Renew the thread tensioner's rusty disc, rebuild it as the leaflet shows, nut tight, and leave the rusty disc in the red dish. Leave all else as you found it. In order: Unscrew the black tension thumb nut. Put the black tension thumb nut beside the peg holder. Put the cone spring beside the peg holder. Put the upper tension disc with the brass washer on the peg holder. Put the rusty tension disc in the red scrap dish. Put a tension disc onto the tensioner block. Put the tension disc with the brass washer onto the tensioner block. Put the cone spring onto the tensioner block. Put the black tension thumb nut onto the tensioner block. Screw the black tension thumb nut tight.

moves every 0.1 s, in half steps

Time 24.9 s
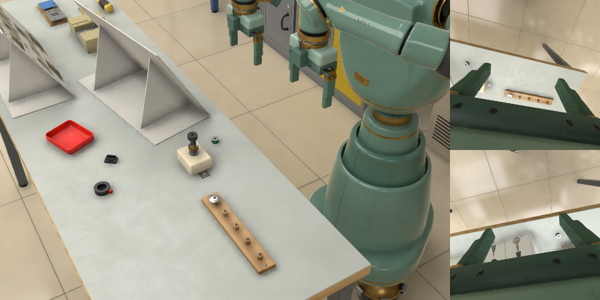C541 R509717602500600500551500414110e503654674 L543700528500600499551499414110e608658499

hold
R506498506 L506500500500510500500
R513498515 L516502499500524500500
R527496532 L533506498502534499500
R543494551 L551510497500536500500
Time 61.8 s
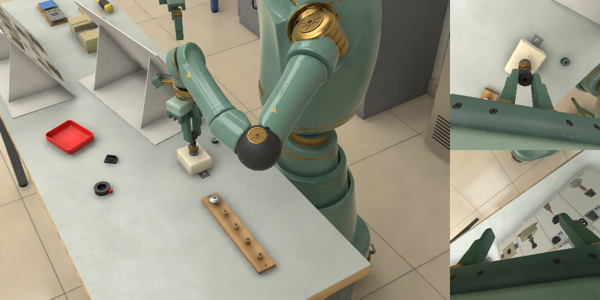C541 R461715636500600500517500401110e468653708 L474738539500600500557500582023e512696479

L500500500499392498500
L500500500500392500500
L500500500500392500500
L500500500499392498500
L500500500499392498500
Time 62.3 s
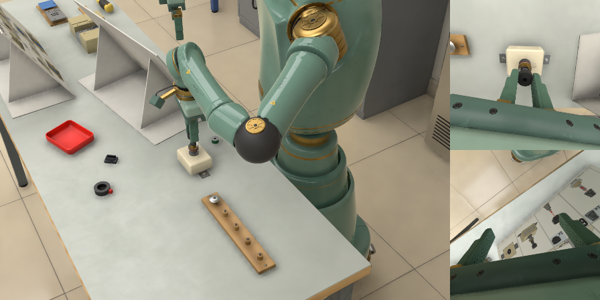C541 R461715636500600500517500401110e468653708 L474738539500600500458500591023e512690478

L500500500499392498500
L500500500499392498500
L500500500499390498500
L500500500499390498500e497488499
L500500500499392498500
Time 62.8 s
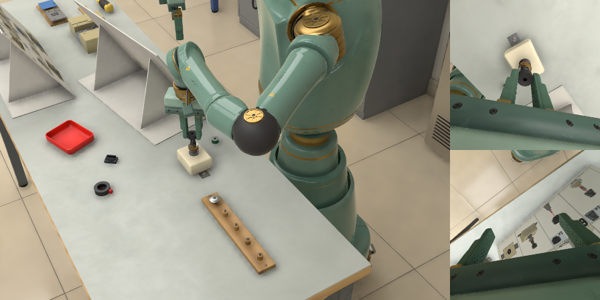C541 R461715636500600500517500401110e468653708 L474738539500600500400500509022e511685477

L500500500502392499500
L500500500502392499500
L500500500499392498500
L500500500499392498500
L500500500502392499500
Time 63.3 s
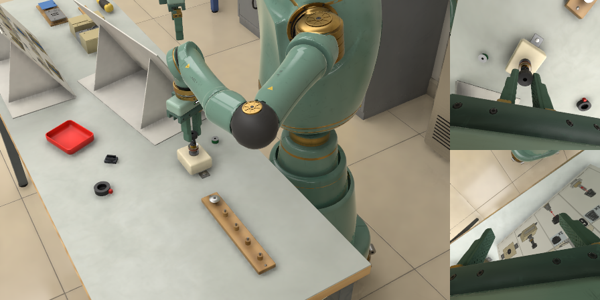C541 R461715636500600500517500401110e468653708 L474738539500600499442500419022e510680477

L500500500502392499500
L501500502501390497500
L501500502499390498500
L500500500500392500500
L500498500500400500500
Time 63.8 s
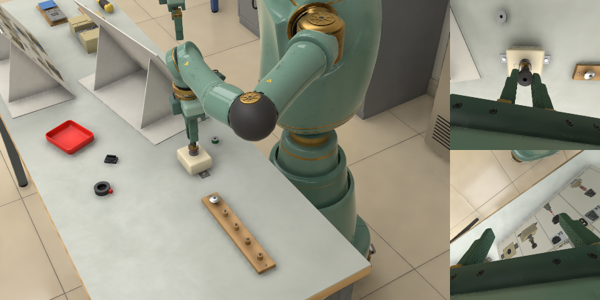C541 R461715636500600500517500401110e468653708 L474738539500600500541500409022e510675477

L502492499500438500500
L503486501
L503490501500496500500
L500496500
hold
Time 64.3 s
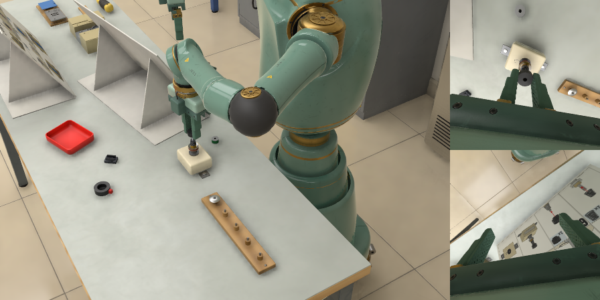C541 R461715636500600500517500401110e468653708 L474736539500600500565500424022e510673477

hold
L500488500500518500500
L503474497500534500500
L511472476500536500500
L522478451500536500500
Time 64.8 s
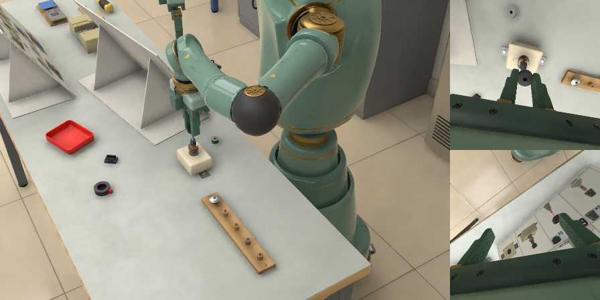C541 R461715636500600500517500401110e468653708 L475732537500600500549500413022e513672475

L534492427500536500500
L541504410500536500500
L544512400498538501500
L544514400498538501500
L544514400497536499500
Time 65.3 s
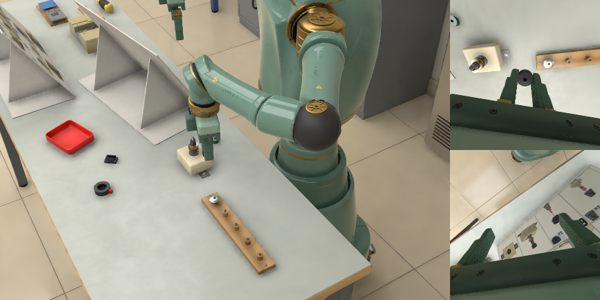C541 R461715636500600500517500401110e468653708 L486733513500600501515501401022e541675467

L544514398497536499500
L544514398498536501500
L544514400498536501500
L546514400498538501500
L545516402497538499500
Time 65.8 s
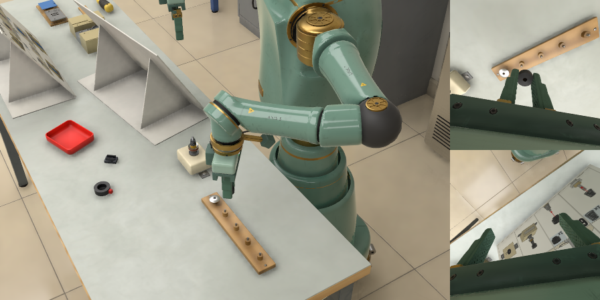C541 R461715636500600500517500401110e468653708 L498737485500600500480500402022e568674469

L539520410497536499500e550506514
L531522425498536501500
L521522452498538501500
L511518476498538501500
L504510492500532500500
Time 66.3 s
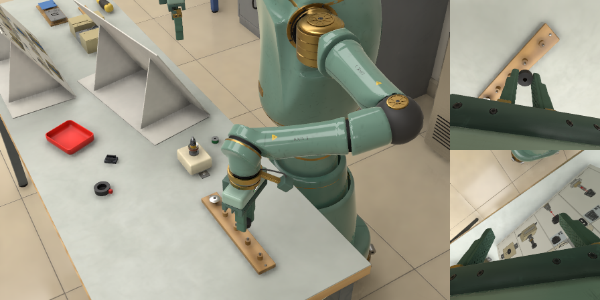C541 R461715636500600500517500401110e468654708 L506743468500600500447500415022e577675471

L499504498500526500500
L498500501500516500500
hold
hold
hold
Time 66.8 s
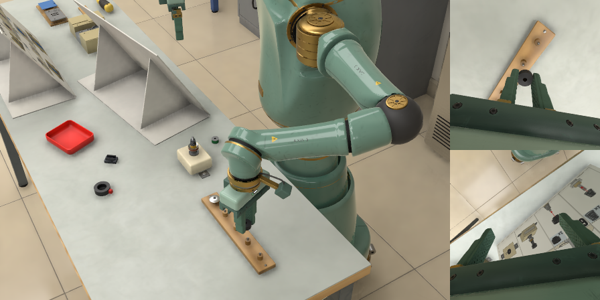C541 R461715636500600500517500401110e468654708 L505743468500600500436500423022e576675471

L507512502
L511524503
L507524502
L503520501
L500518500
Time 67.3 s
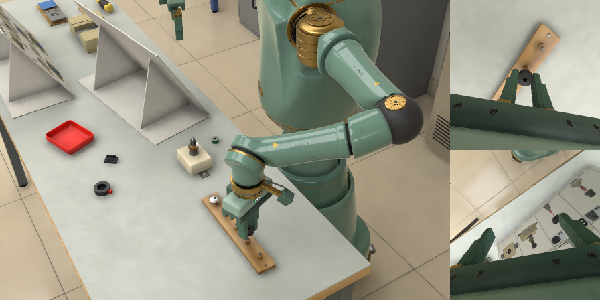C541 R461715636500600500517500401110e468654708 L507749468500600500436500423022e577675471

L500516500
L502516499e497508499
L502514499
L500510500
L501510502
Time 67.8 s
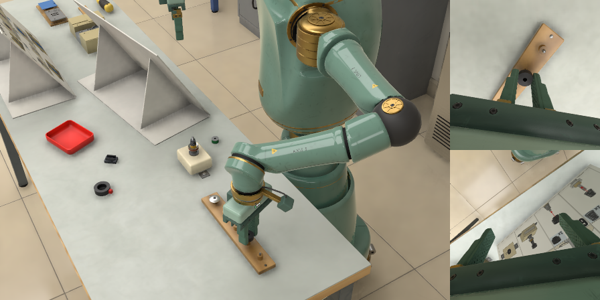C541 R461715636500600500517500401110e468653708 L507753468500600500436500423022e576676471

hold
hold
L500500500500500500514
hold
hold
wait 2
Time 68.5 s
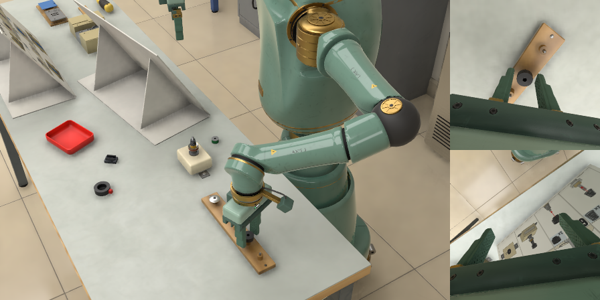C541 R461715636500600500517500401110e468653708 L507754468500600500436500423036e575676471

L500492500500496500500
L500484500500490500500
L503472501500486500500
L501464504500486500500
L490460522500488500500
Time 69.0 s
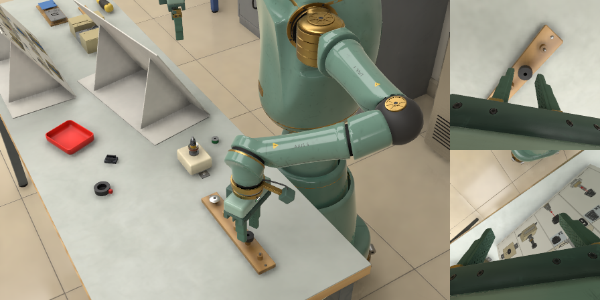C541 R461715636500600500517500401110e468653708 L507748469500600500444500417036e577675471

L481462546500488500500
L471470568500486500500
L463476583500486500500
L458480588502488499500
L459482590502488499492
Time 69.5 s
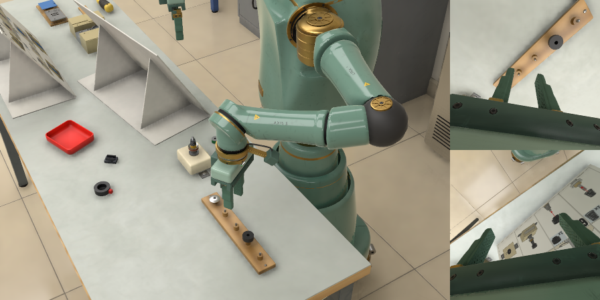C541 R461715636500600500517500401110e468653708 L498740487500600500454500411036e567674468

L459484590500488500500
L460484592500486500500
L460482592502486499500
L461482590502486499500e399496504
L461482590502486499500
